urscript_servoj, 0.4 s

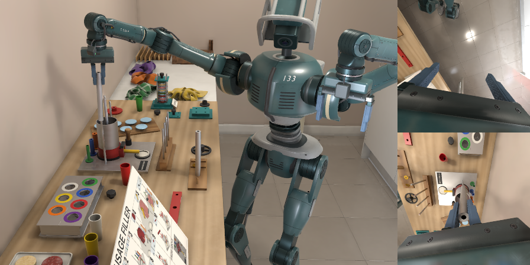R joints 128 49 -115 47 -78 108 -56, 509 -503 359, 3 -4 -100, 77 -64 5, 18. L joints -21 129 44 92 -52 103 -152, 400 338 389, 0 0 -100, 0 100 0, 110. Torso joints 407. Base. Camera 1422 610 826, -73 -53 -43, -59 81 1
servoj([2.2382, 0.8557, -2.0100, 0.8190, -1.3578, 1.8860, -0.9758]) # right
rq_move(213) # right
servoj([-0.3657, 2.2537, 0.7594, 1.6048, -0.9113, 1.7920, -2.6500]) # left
rq_move(0) # left
set_torso([0.407])
set_base([0.000, 0.000, 0.0000])

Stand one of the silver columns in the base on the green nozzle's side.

servoj([2.2229, 0.8554, -2.0068, 0.8058, -1.3497, 1.8848, -0.9844]) # right
rq_move(253) # right
